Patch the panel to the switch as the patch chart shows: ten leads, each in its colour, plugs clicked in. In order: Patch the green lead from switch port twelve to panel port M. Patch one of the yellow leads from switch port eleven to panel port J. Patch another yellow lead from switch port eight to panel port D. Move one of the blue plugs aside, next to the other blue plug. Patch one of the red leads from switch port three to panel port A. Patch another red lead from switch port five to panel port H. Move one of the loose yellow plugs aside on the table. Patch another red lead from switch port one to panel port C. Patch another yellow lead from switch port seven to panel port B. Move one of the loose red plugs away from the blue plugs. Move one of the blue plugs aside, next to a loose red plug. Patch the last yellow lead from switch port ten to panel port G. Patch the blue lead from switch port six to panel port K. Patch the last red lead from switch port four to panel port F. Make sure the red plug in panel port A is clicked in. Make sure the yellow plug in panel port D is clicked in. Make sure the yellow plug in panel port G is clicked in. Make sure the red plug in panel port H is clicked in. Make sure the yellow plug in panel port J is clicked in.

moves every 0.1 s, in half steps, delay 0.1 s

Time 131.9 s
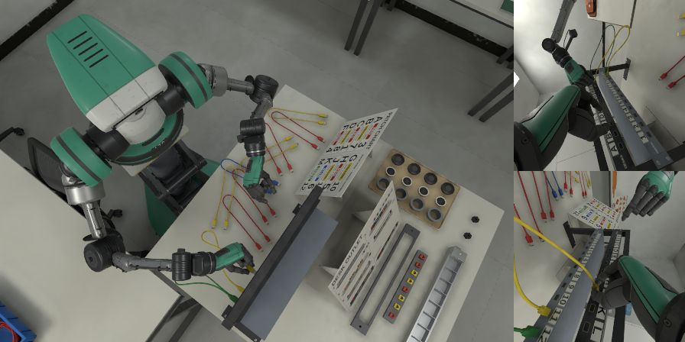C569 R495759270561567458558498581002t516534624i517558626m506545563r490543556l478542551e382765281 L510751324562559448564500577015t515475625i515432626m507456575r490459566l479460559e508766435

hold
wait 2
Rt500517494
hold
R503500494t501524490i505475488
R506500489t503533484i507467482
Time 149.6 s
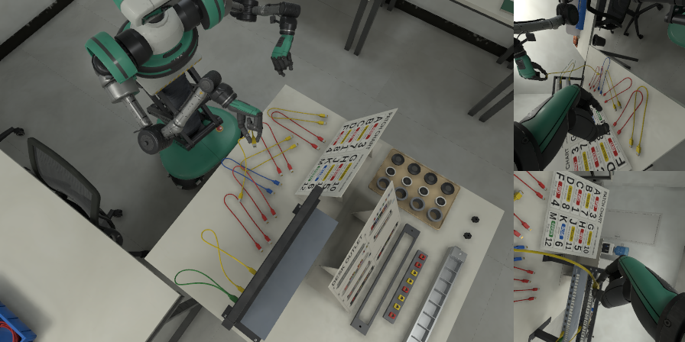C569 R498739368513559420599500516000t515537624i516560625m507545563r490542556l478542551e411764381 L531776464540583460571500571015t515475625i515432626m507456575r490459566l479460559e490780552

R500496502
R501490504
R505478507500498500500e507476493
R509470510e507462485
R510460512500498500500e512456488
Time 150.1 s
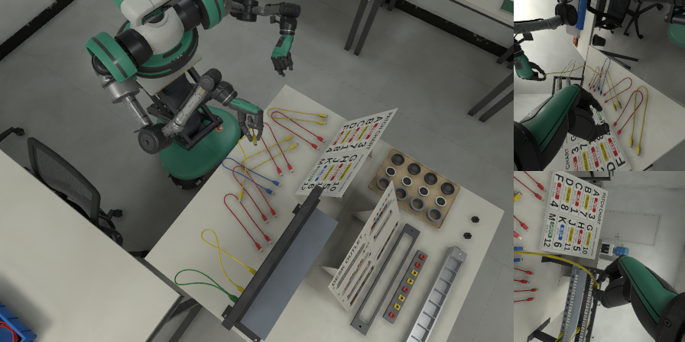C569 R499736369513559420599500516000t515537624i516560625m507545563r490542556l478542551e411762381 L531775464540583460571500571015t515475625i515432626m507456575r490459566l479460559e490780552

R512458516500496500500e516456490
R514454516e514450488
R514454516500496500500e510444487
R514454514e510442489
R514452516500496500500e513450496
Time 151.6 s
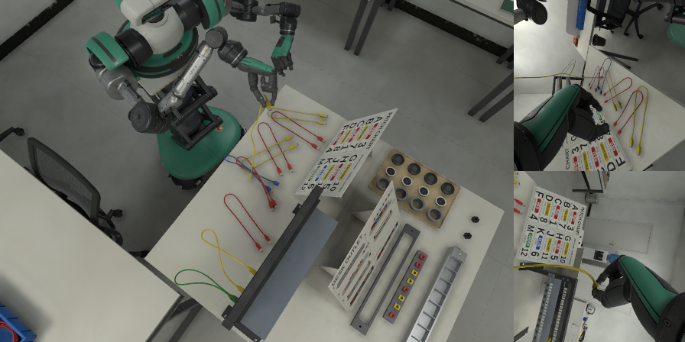C569 R509703380519559422597500523000t515537624i516560625m507545563r490542556l478542551e419723379 L531775464540583460571500571015t515475625i515432626m507456575r490459566l479460559e490780552

R512458514500496500500
R508464511
R507474507
R503484505
R502490502
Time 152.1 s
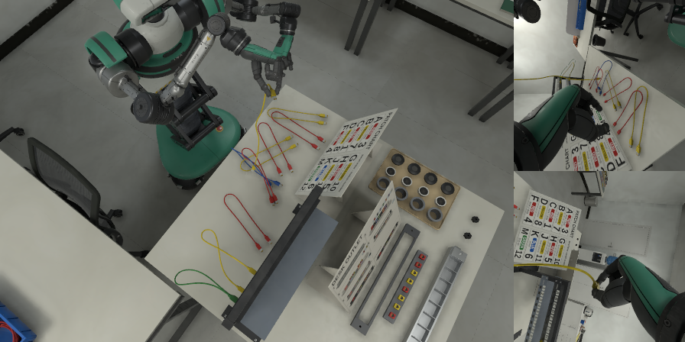C569 R512695383520559422597501525000t515537624i516560625m507545563r490542556l478542551e423717383 L531776464540583460571500571015t515475625i515432626m507456575r490459566l479460559e489780552

R500496502
hold
hold
hold
hold
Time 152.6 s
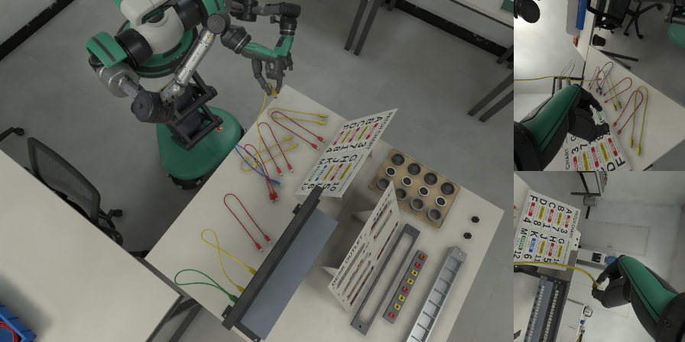C569 R512694383520559422597500525000t515537624i516560625m507545563r490542556l478542551e423716384 L531776464540583460571500571015t515475625i515432626m507456575r490459566l479460559e489780552

hold
hold
hold
hold
hold
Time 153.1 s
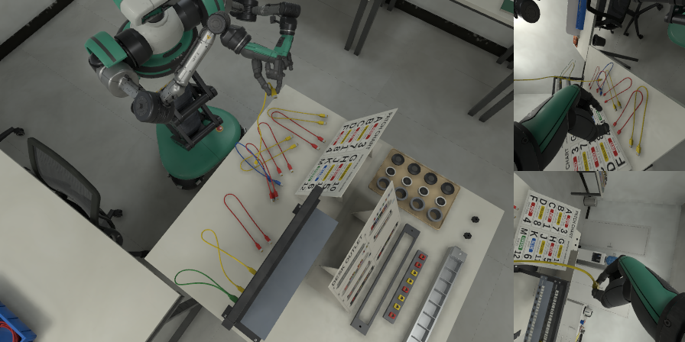C569 R512694383520559422597500525000t515537624i516560625m507545563r490542556l478542551e423716384 L531776464540583460571500571015t515475625i515432626m507456575r490459566l479460559e489780552

hold
hold
hold
hold
hold
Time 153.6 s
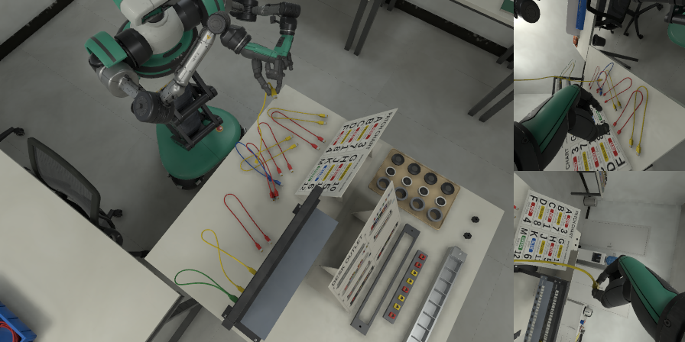C569 R512694383520559422597500525000t515537624i516560625m507545563r490542556l478542551e423716384 L531776464540583460571500571015t515475625i515432626m507456575r490459566l479460559e489780552

hold
hold
hold
hold
hold
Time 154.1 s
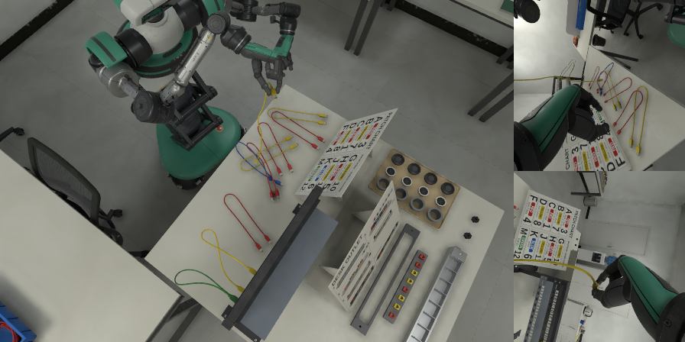C569 R512694383520559422597500525000t515537624i516560625m507545563r490542556l478542551e423716384 L531776464540583460571500571015t515475625i515432626m507456575r490459566l479460559e489780552

hold
hold
hold
hold
hold
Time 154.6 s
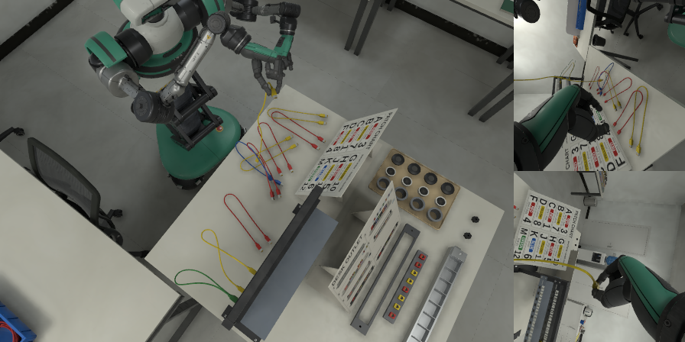C569 R512694383520559422597500525000t515537624i516560625m507545563r490542556l478542551e423716384 L531776464540583460571500571015t515475625i515432626m507456575r490459566l479460559e489780552

hold
hold
hold
hold
hold
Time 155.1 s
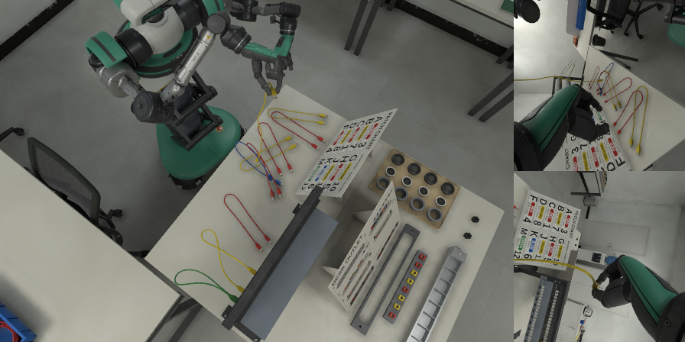C569 R512694383520559422597500525000t515537624i516560625m507545563r490542556l478542551e423716384 L531776464540583460571500571015t515475625i515432626m507456575r490459566l479460559e489780552

hold
hold
hold
Rt504528487i506470485r500501499
hold
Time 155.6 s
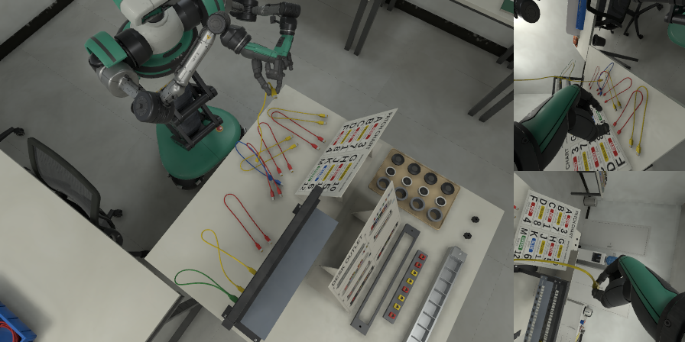C569 R512694383520559422597500525000t515537624i516560625m507545563r490542556l478542551e423716384 L531776464540583460571500571015t515475625i515432626m507456575r490459566l479460559e489780552

hold
hold
hold
R496498497
R493498491 L499502496500502500500
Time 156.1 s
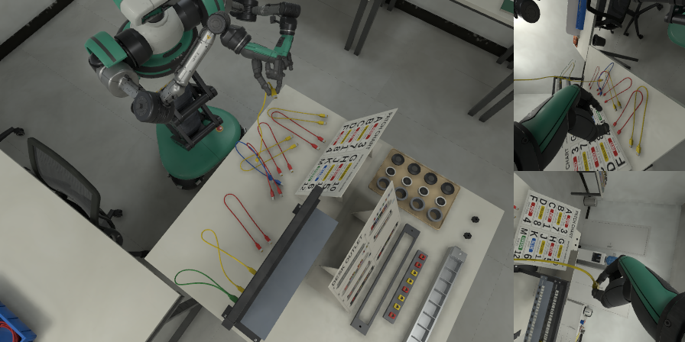C569 R512694383520559422597500525000t515537624i516560625m507545563r490543556l478542551e423716384 L531776464540583460571500571015t515475625i515432626m507456575r490459566l479460559e489780552

R487500482 L496506485498506500500
R484500475 L495510471494510497500
R477500468 L491516454491516494500
R474500463 L491522442489520494500
R472502461500500500500 L489524433487524492500
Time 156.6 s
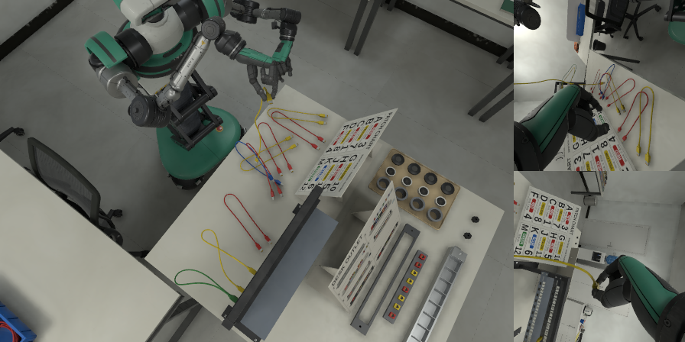C569 R508694378520559422597500525000t515537624i516560625m507545563r490543556l478542551e420718381 L530778457538580453576501565015t515475625i515432626m507456575r490459566l479460559e490781550

R474500461 L489526429487524492500
R472500461 L487526429487526492500
R472500461 L489526429487526494500
R472500461 L488526427485526493500
R472500459 L490528427485526491500
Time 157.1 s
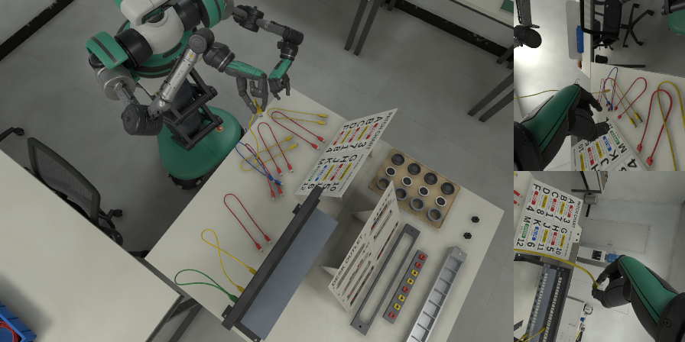C569 R501694368521559422597500526000t515537624i516560625m507545563r490543556l478542551e414721375 L527785439531572438588502547015t515475625i515432626m507456575r490459566l479460559e495783542

R472500459 L490528427485526491500
R472500461 L489526429487526492500
R474500461 L487526429487524494500
R474500461 L485526429488524496500
R472500461 L483528428488524498500
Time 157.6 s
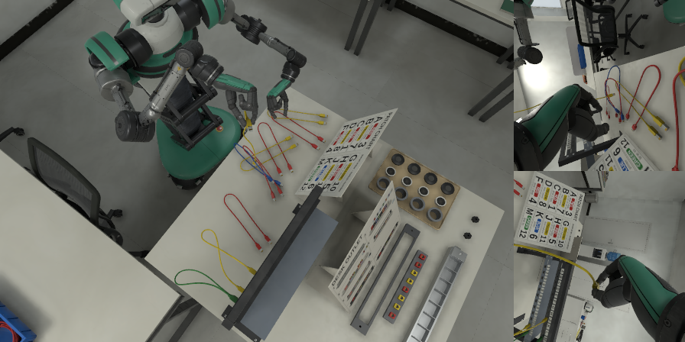C569 R495695358520559422597500526000t515537624i516560625m507545563r490543556l478542551e408723371 L523791420520562424597501526015t515475625i515432626m507456575r490459566l479460559e497786528

R472500461 L483528428490524498500
R474502463 L483528428490524498500
R475500466e472504487 L483526428490524498500
R479500470 L483528430492524499500
R484498477 L483526430492524499500
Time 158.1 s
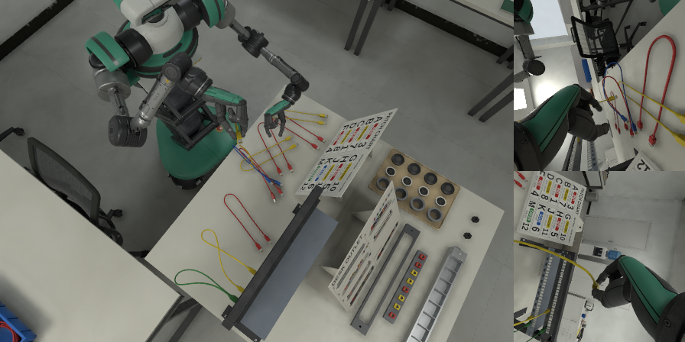C569 R488695349520559422597500525000t515537624i516560625m507545563r490543556l478542551e402725368 L518798402503555417600501504015t515475625i515432626m507456575r490459566l479460559e499787510

R490500486 L486524437492520499500
R495500495 L489520445492518499500
R498500500 L492514462496512499500
L494508477498508500500
L496504489
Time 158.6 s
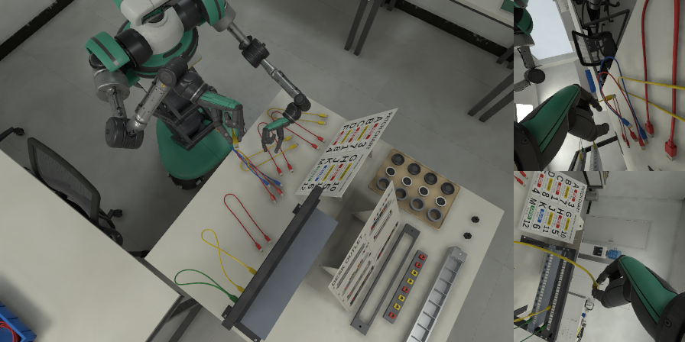C569 R486695346520559422597500526000t515537624i516560625m507545563r490543556l478542551e399726367 L514803388490551414599501489015t515475625i515432626m507456575r490459566l479460559e499783494

hold
hold
hold
hold
hold
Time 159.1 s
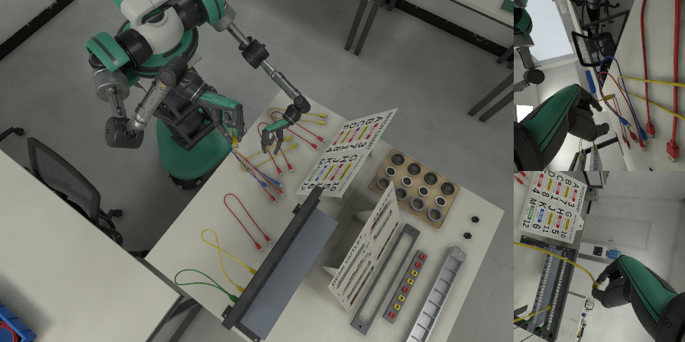C569 R486695346520559422597500525000t515537624i516560625m507545563r490543556l478542551e399726367 L514804387489550414599500488015t515475625i515432626m507456575r490459566l479460559e499783492

Rt505527488
hold
hold
hold
hold
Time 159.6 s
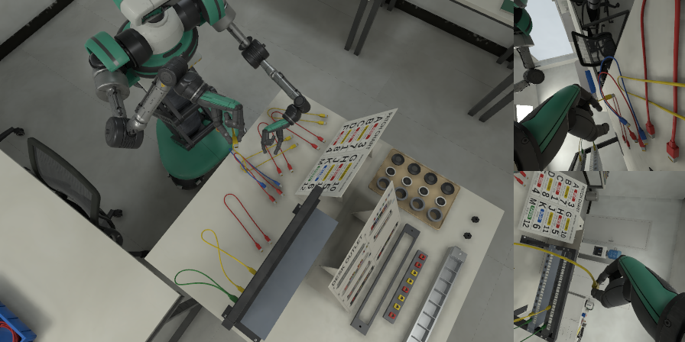C569 R486695346520559422597500525000t517537624i516559625m507545563r490543556l478542551e399726367 L514804387489550414599500488015t515475625i515432626m507456575r490459566l479460559e499783492

hold
hold
hold
hold
hold
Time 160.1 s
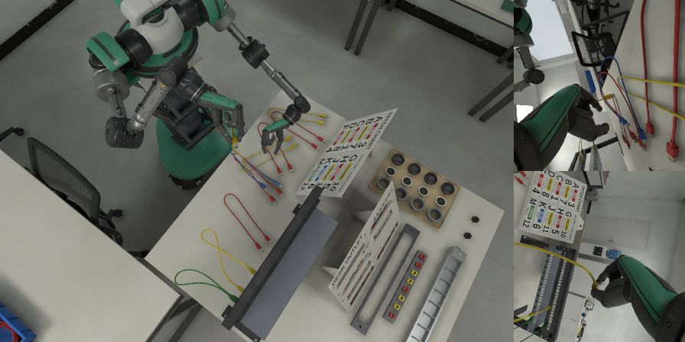C569 R486695346520559422597500525000t517537624i516559625m507545563r490543556l478542551e399726367 L514804387489550414599500488015t515475625i515432626m507456575r490459566l479460559e499783492

hold
Rt502528487
hold
hold
hold
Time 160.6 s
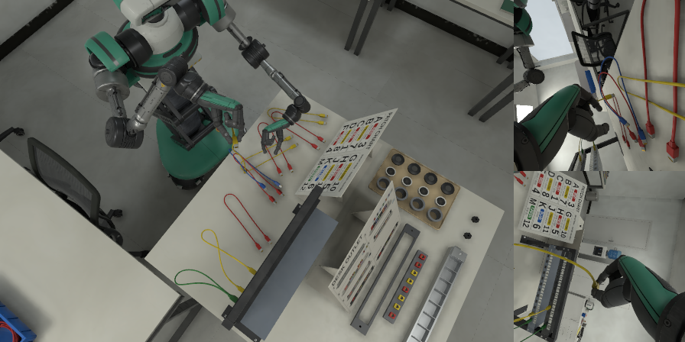C569 R486695346520559422597500525000t516537624i516559625m507545563r490543556l478542551e399726367 L514804387489550414599500488015t515475625i515432626m507456575r490459566l479460559e499783492

hold
hold
hold
hold
L492500499500502500500
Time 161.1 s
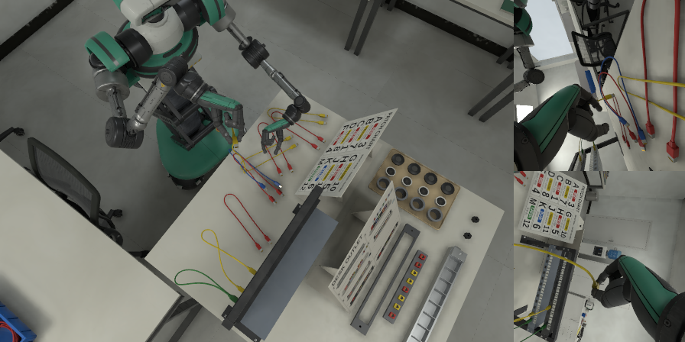C569 R486695346520559422597500525000t516537624i516559625m507545563r490543556l478542551e399726367 L514804387489550414599500488015t515475625i515432626m507456575r490459566l479460559e499783492

L482500497
L465502492500506500500
L451504488500508500500
L436506481498512500500
L431506478498512500500
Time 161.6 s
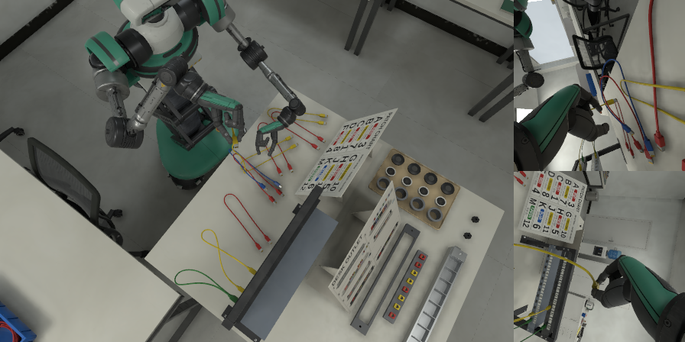C569 R486695346520559422597500525000t516537624i516559625m507545563r490543556l478542551e399726367 L506804386486550415599500484015t515475625i515432626m507456575r490459566l479460559e497784492

L434506473500510500500
L442504468500508500500e490498476
L456504458500506500500e501486472
L469504452500504500500e502482464
L482504452
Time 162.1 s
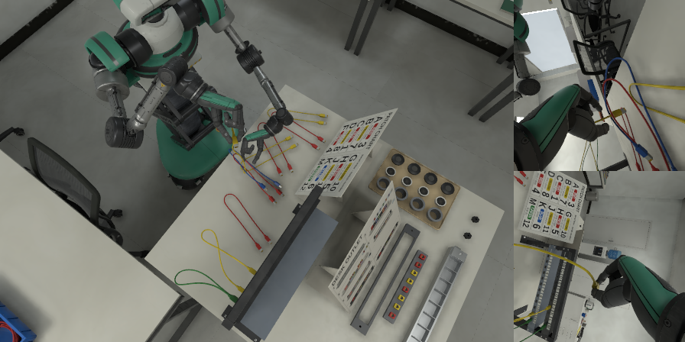C569 R486695347520559422597500525000t516537624i516559625m507545563r490543556l478542551e399726367 L492806378479550416597500476015t515475625i515432626m507456575r490459566l479460559e494785487

L487502453
L489502454
L489500456
L491500466
L493500479
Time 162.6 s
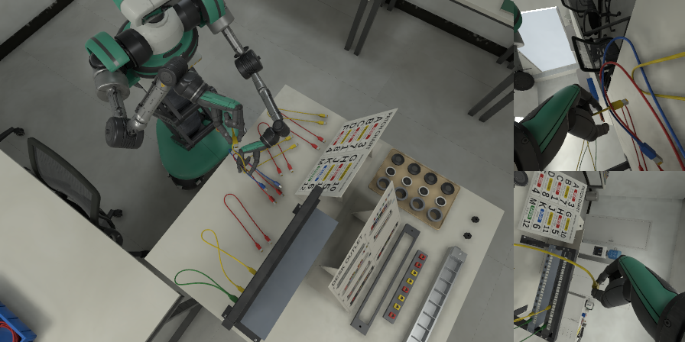C569 R486695346520559422597500525000t516537624i516559625m507545563r490543556l478542551e399726367 L489807366479550416597500476015t515475625i515432626m507456575r490459566l479460559e492779476

L498504489500500500500
L499506496
L500514500
R500496500 L500520502
R500490500 L500524500
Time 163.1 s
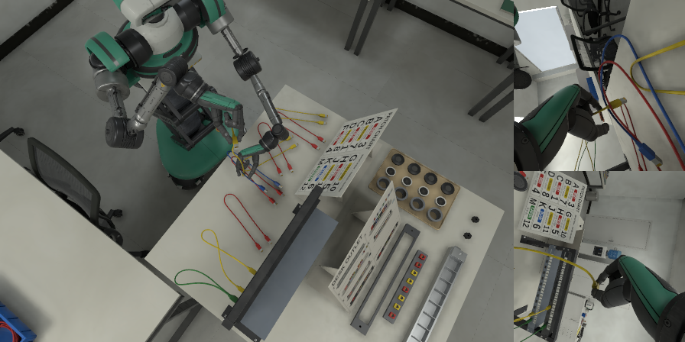C569 R486695346520559422597500525000t516537624i516559625m507545563r490543556l478542551e399726367 L488809364479550416597500476015t515475625i515432626m507456575r490459566l479460559e491777472

R500482502 L500524498
R500474502 L498524498
R500468502t502527488 L498524500
R500464502 L500522500
R498462502 L500518500t501500499
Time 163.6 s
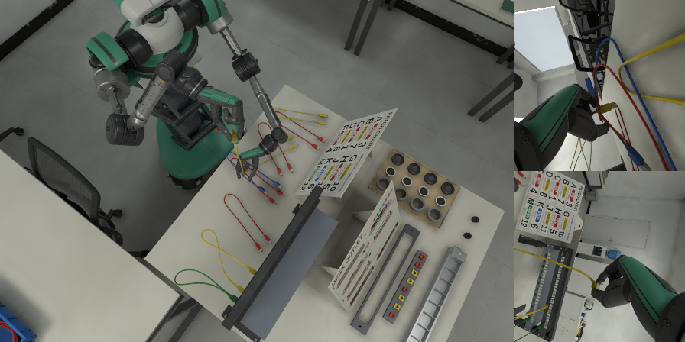C569 R486690346520559422597500525000t516537624i516559625m507545563r490543556l478542551e401722368 L488815364479550416597500476015t514474625i515432626m507456575r490459566l479460559e490778471

R498462500 L500510500t501501499i500499499
R500462500
R500460502
R500460502
R500462502 Lt501496499i501504499m500500499
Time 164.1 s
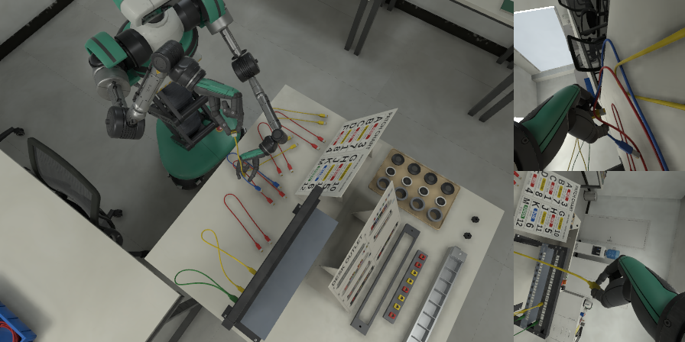C569 R486681346520559422597500525000t516537624i516559625m507545563r490543556l478542551e403716370 L488817363479550416597500476016t515475624i515431625m507457574r490459566l479460559e490777470

R500472502 Lt501487497i502512497m500500497r500500497l500500498
R500480502 Lt502479494i503520494
R498486500 Lt500502501i500498501m500500501r500500501l500501501
Lt499511503i498489503r500500502l500500501
hold
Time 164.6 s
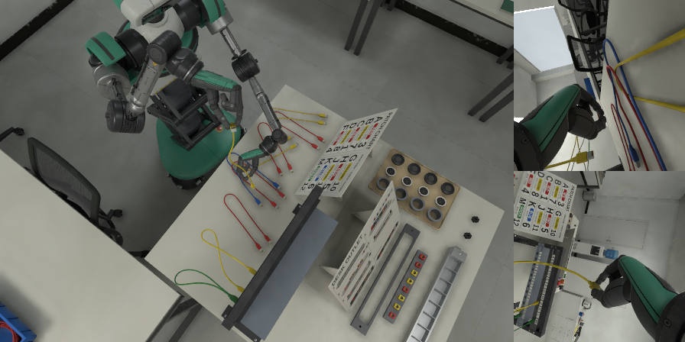C569 R486675346520559422597500525000t516537624i516559625m507545563r490543556l478542551e405711373 L488817364479550416597500476000t516464622i517442623m507457573r490460565l478461559e490777471

R500500500 Ll501500501
hold
hold
hold
hold
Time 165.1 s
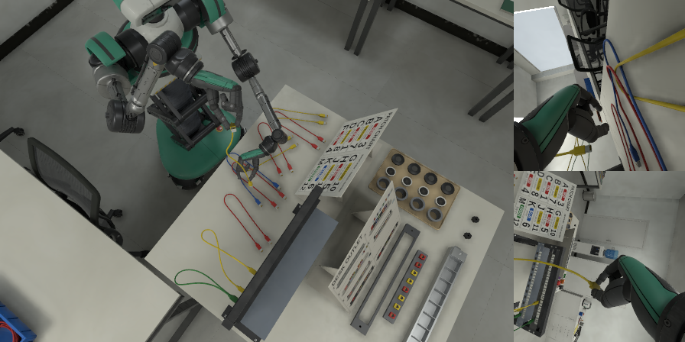C569 R486675346520559422597500525000t516537624i516559625m507545563r490543556l478542551e405711373 L488817364479550416597500476016t515475624i515432625m507457574r490459566l479461560e490777471

hold
L501494506
L504488515
L507478530
L511468542
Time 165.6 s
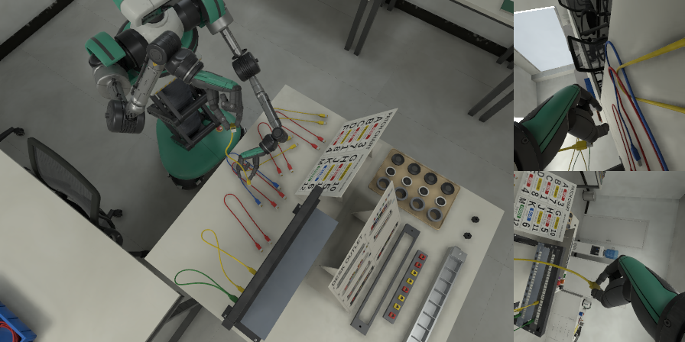C569 R486675346520559422597500525000t516537624i516559625m507545563r490543556l478542551e405711373 L488815365479550416597500476016t515475624i515432625m507457574r490459566l479461560e490778472

Rt501528488 L513460555500498500500
L516456561502496500500
L520454562504490501500
L524454561508482503500
L529454559510474504500e518514576
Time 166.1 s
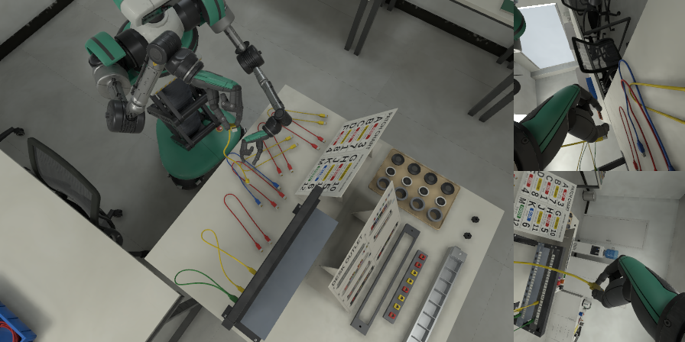C569 R486675346520559422597500525001t514536624i516559625m507545563r490543556l478542551e405711373 L493805379484552416598500481016t515475624i515432625m507457574r490459566l479461560e494785487

Rt505529487 L531454560514468502500
L533454560514464502500
L533454558514462502500
L533454556514462502500
L533454556516462503500
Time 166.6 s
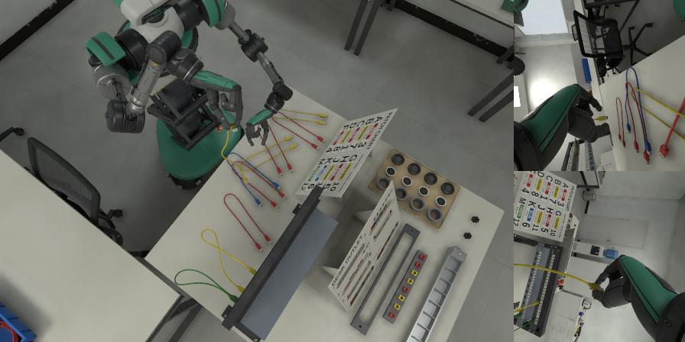C569 R486675346520559422597500525001t514536624i516558625m507545563r490543556l478542551e405711373 L502794394507561421599503511016t515475624i515432625m507457574r490459566l479461560e498787505

L535454557515460505500
L536454555516460503500
L532458550514466502500
L527464545512470502500
L519476532508478501500
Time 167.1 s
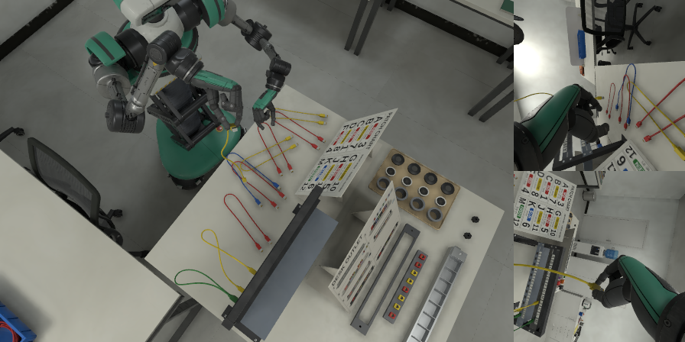C569 R486675346520559422597500525001t514536624i516558625m507545563r490543556l478542551e405711373 L512784408529571436591501542016t515475624i515432625m507457574r490459566l479461560e502784518

L511484520506486501500
L505492509
Rt506529487 L504496503502498500500
hold
L500500500
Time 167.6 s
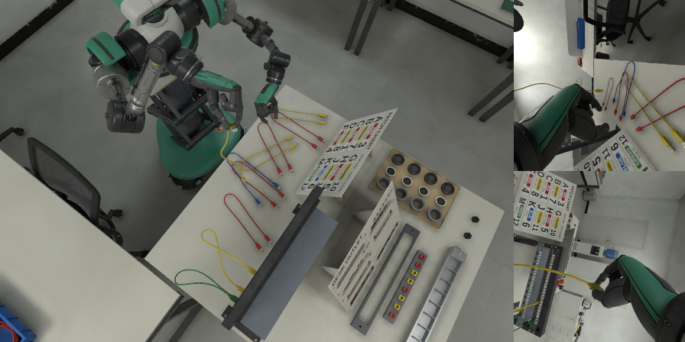C569 R486675346520559422597500525001t514536624i516558625m507545563r490543556l478542551e405711373 L514781412534573441587500550016t515475624i515432625m507457574r490459566l479461560e504782521

hold
hold
hold
hold
hold
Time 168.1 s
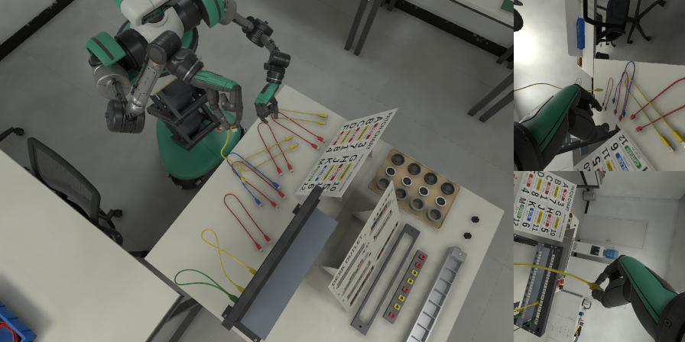C569 R486675346520559422597500525001t514536624i516558625m507545563r490543556l478542551e405711373 L514781412534573441587500550016t515475624i515432625m507457574r490459566l479461560e504782521

hold
hold
Rt506530486
hold
hold
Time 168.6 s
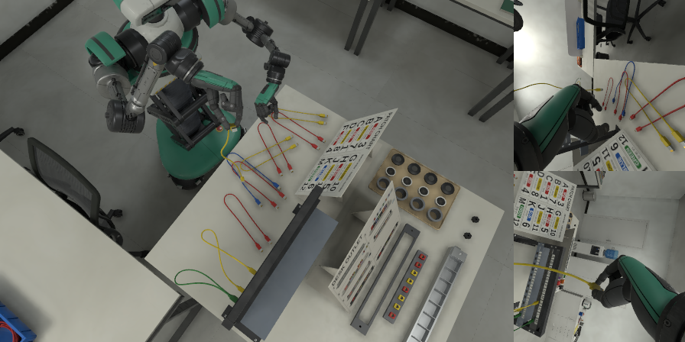C569 R486675346520559422597500525001t515536624i516559625m507545563r490543556l478542551e405711373 L514781412534573441587500550016t515475624i515432625m507457574r490459566l479461560e504782521

B503498498
B509495495
B516490491
B522486488
B528483485
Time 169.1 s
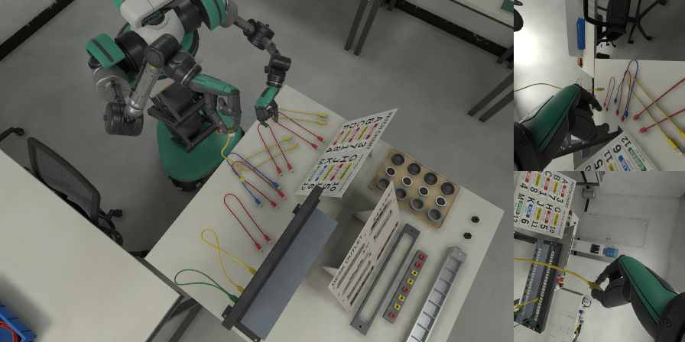C569 R485674341519559421597500524001t516536624i516559625m507545563r490543556l478542551e405711369 L514781406533573440588500548016t515475624i515432625m507457574r490459566l479461560e505782516

B533480482
B536478480
B539476479
B540475478
B540475478
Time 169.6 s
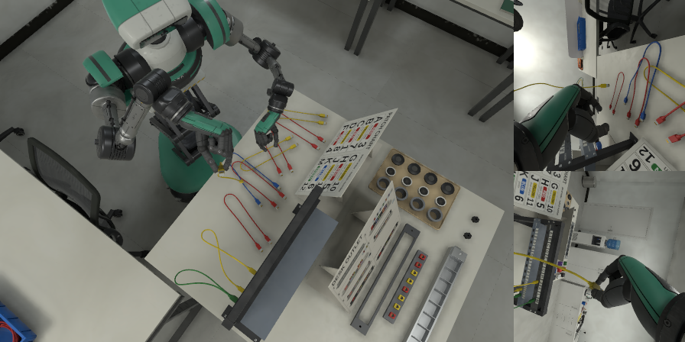C569 R480675316514559421598500517001t516536624i516559625m507545563r490543556l478542551e401711351 L513781378529573438591500542016t515475624i515432625m507457574r490459566l479461560e511782491

B538476478
B536478480
B532480482
B528483485
B522487488
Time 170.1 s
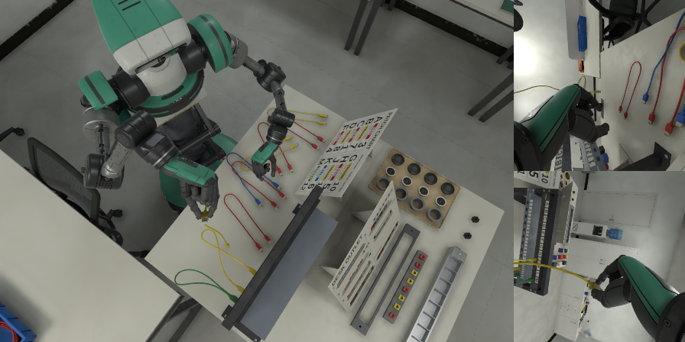C569 R472675289508559420599500510001t516536624i516559625m507545563r490543556l478542551e396711330 L510781350524574437593500536016t515475624i515432625m507457574r490459566l479461560e516782462

B515491492
B508495495
R500494510498500500500
R499496508
hold
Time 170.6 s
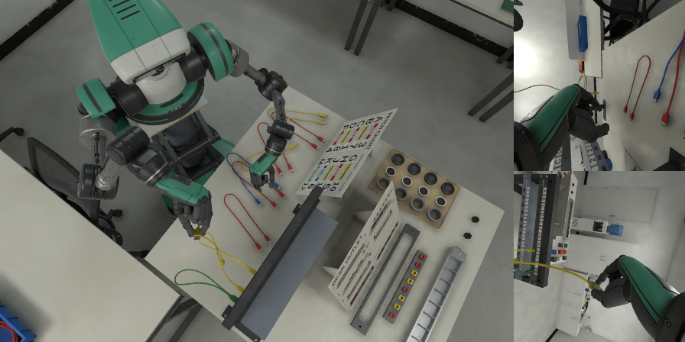C569 R470675282507559419600500508001t516536624i516559625m507545563r490543556l478542551e394711322 L508781342523574436594500534016t515475624i515432625m507457574r490459566l479461560e517782451

hold
hold
hold
hold
hold
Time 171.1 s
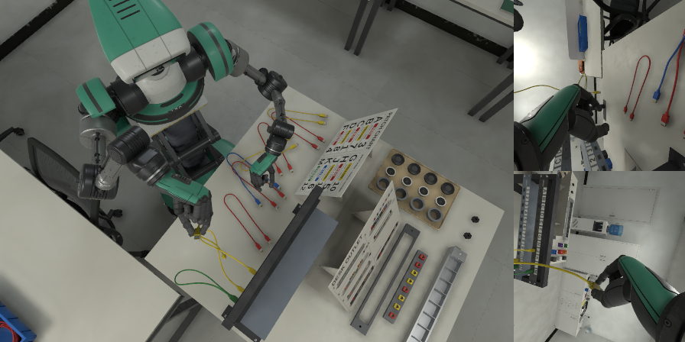C569 R470675282507559419600500508001t516536624i516559625m507545563r490543556l478542551e394711322 L508781342523574436594500534016t515475624i515432625m507457574r490459566l479461560e517782451

hold
hold
hold
hold
hold
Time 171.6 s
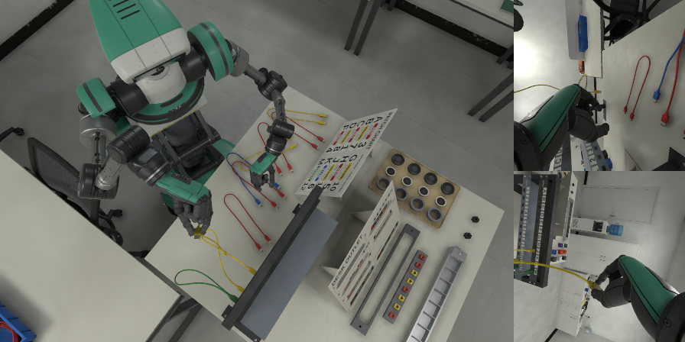C569 R470675282507559419600500508001t516536624i516559625m507545563r490543556l478542551e394711322 L508781342523573436594500534016t515475624i515432625m507457574r490459566l479461560e517782451

hold
hold
hold
hold
hold
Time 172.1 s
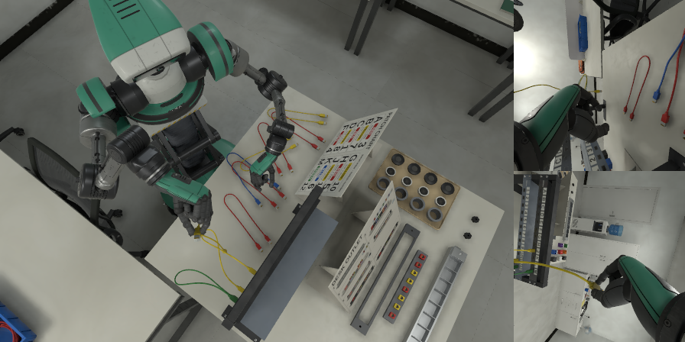C569 R470675282507559419600500508001t516536624i516559625m507545563r490543556l478542551e394711322 L508781342523573436594500534016t515475624i515432625m507457574r490459566l479461560e517782451

hold
hold
hold
hold
hold
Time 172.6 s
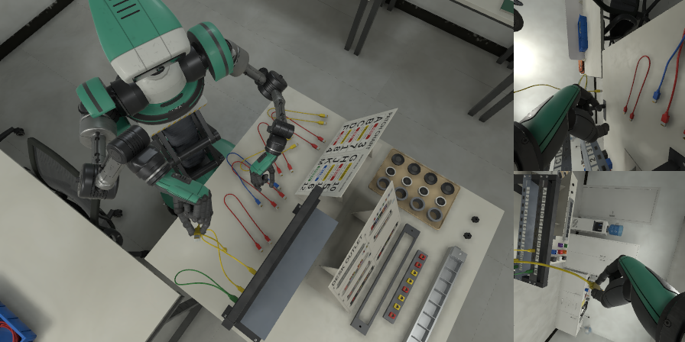C569 R470675282507559419600500508001t516536624i516559625m507545563r490543556l478542551e394711322 L508781342523573436594500534016t515475624i515432625m507457574r490459566l479461560e517782451

R502502502
R503506505
R507514507500502500500
R511520508
R514524511500502500500
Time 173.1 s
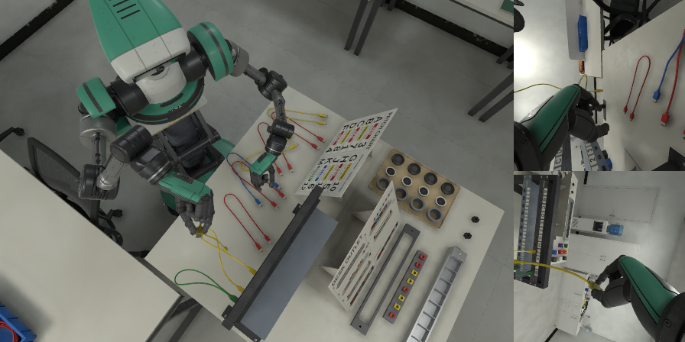C569 R471677283506559419600500508001t516536624i516559625m507545563r490543556l478542551e394712322 L508781342523573436594500534016t515475624i515432625m507457574r490459566l479461560e517782451

R516526513500502500500
R516530515500504500500
R516530515
R516530515502504500500
R516530515
